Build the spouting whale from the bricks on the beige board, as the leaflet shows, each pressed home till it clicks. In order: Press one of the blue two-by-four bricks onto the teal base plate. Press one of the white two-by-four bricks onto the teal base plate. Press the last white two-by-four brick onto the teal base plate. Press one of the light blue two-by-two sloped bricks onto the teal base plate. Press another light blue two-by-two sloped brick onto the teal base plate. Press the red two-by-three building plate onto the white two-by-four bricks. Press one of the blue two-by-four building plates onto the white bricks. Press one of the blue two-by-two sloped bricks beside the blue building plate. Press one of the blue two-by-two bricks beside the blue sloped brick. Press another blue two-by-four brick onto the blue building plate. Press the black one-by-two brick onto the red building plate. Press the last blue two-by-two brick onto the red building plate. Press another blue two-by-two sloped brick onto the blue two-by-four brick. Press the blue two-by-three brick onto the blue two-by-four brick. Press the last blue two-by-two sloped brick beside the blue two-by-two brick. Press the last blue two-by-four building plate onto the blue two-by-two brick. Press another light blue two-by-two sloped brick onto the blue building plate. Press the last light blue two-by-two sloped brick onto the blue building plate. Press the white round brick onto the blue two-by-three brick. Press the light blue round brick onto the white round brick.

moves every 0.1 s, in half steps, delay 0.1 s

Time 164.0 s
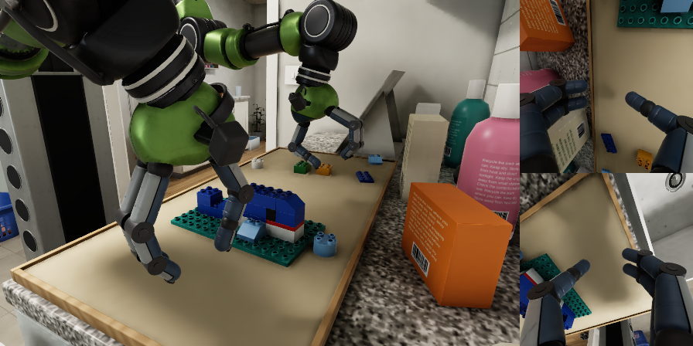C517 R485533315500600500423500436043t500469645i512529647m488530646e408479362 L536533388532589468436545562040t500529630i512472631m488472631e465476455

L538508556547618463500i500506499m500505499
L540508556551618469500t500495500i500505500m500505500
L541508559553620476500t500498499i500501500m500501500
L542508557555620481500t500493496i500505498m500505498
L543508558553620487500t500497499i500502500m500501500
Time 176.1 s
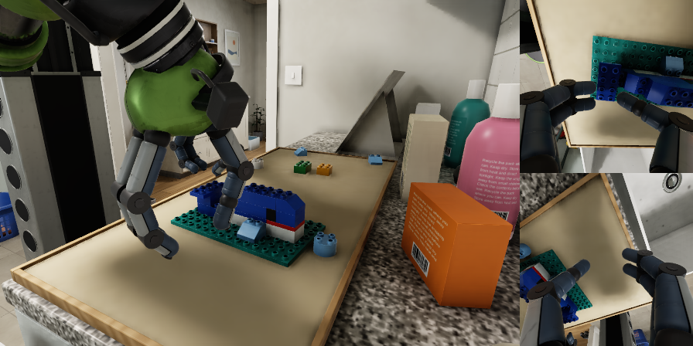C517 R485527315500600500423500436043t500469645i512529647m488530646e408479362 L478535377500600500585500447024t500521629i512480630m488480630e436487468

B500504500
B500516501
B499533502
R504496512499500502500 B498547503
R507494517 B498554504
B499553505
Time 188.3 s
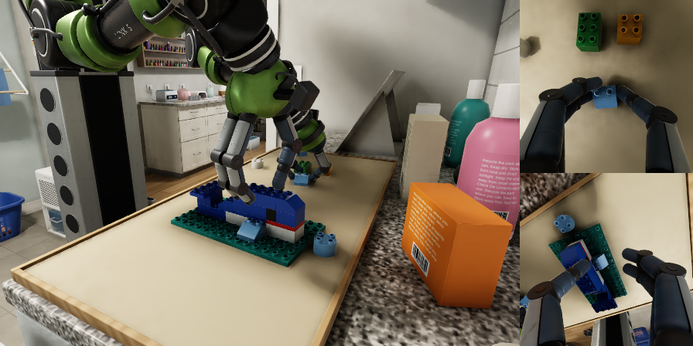C517 R501528343500600500424500435043t500469645i512529647m488530646e423479389 L526549420511586549588515455026t500523645i512485644m488474647e464477475

Li500488502m500496499
Lt500505500i500490502
hold
hold
hold
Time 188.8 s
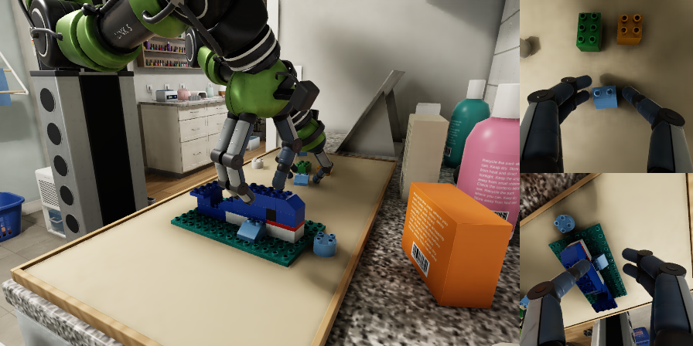C517 R501527343500600500424500435043t500469645i512529647m488530646e423479389 L526548420511586549588515455043t500531645i512471647m488470646e464477475

Li500499500
L499496502
L499492504
L499482504
L499472504
L499460502
L499452502
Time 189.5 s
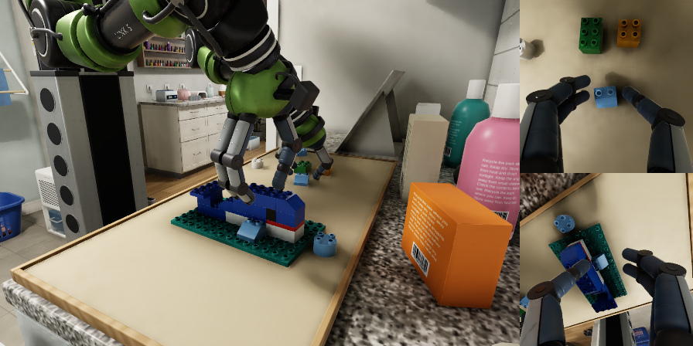C517 R501528343500600500424500435043t500469645i512529647m488530646e423479389 L526545420511586549588515455043t500531645i512471647m488470646e464478475

L499454504
L499460504
hold
hold
hold
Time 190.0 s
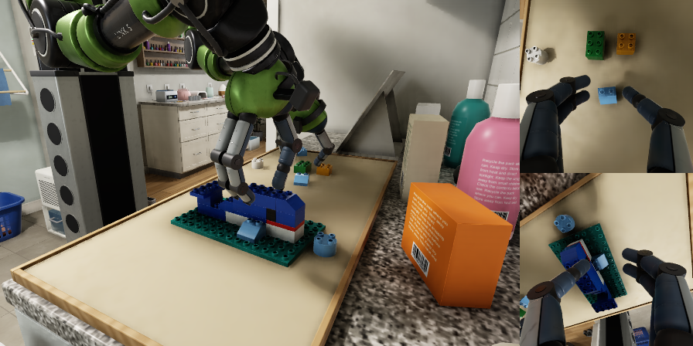C517 R501527343500600500424500435043t500469645i512529647m488530646e423479389 L526538420511586549588515455043t500531645i512471647m488470646e463478476

L499496502
hold
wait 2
R493494491500502500500 L497498501490494499500
R485492478500506500500 L497498501479488499500
R472486454500512500500 L497498501460476501500
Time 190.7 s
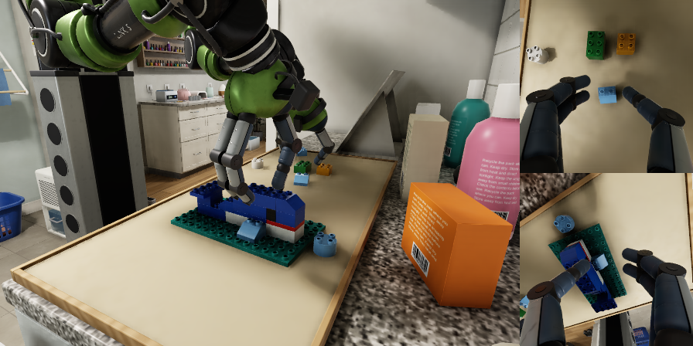C517 R500527342500600500424500436043t500469645i512529647m488530646e423479389 L526538420510588546589513457043t500531645i512471647m488470646e463479478

R459482435500516500500 L499496504446466504500
R450476419500520500500 L499498504433454508500
R444474411500522500500 L499498504428450513500
R447476416500522500500 L497498503433452515500
R452478424498518499500 L497500503442458516500
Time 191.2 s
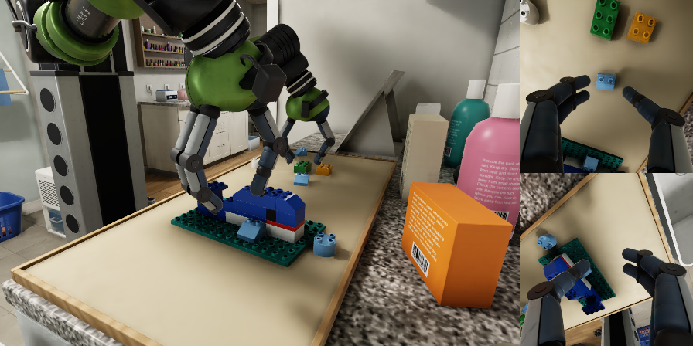C517 R492523326500600500416500446043t500469645i512529647m488530646e421477382 L525538419497600506598504481043t500531645i512471647m488470646e460484490

R465482443498514499500 L497500501457466515500
R474486459498510499500 L499502502469476510500
L499502502483486507500
R493496491
hold
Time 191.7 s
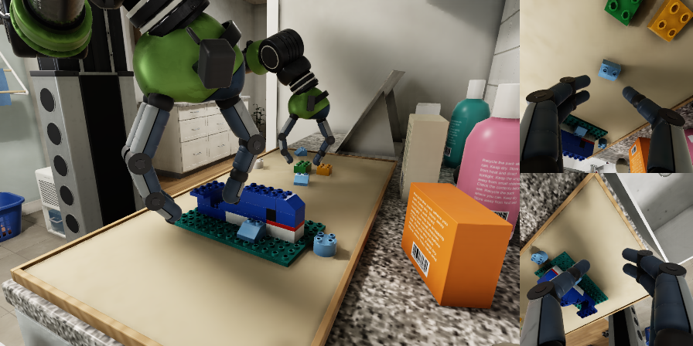C517 R487521317500600500412500452043t500469645i512529647m488530646e420475378 L525538418492598484600508496043t500531645i512471647m488470646e458486496

hold
hold
L499510504500502500500
L499522502
L499538504
L499546502500502500500
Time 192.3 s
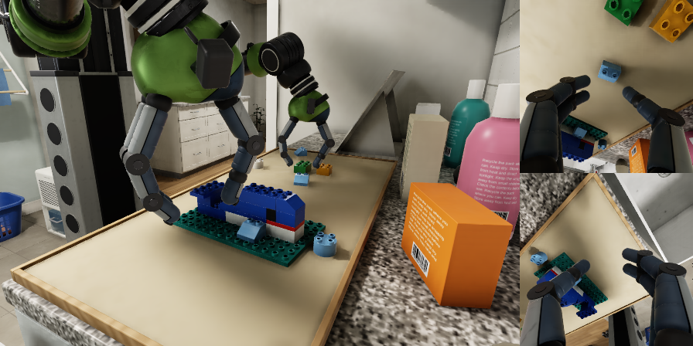C517 R487521317500600500412500452043t500469645i512529647m488530646e420475378 L525541418491598484600508495043t500531645i512471647m488470646e458486496

L499544502
L499536502t500496500i500504500m500504500
L499522504t500488500i500511500m500511500
L499512504i500511500m500511500
Lt500495498i500504499m500504499
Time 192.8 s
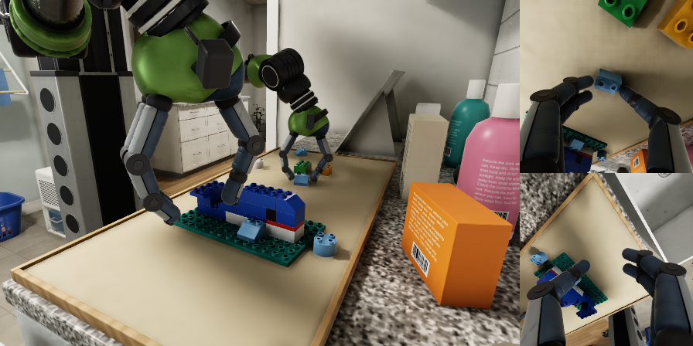C517 R487521317500600500412500452043t500469645i512529647m488530646e420475378 L525548418491598484600508495027t500522646i512478647m488478646e458486496

Lt500488495i500510496m500509497
Lt500480491i500517494m500514495
Lt500480492i500518494m500514495
Li500521493
L497500501t500484494i500524492m500505499
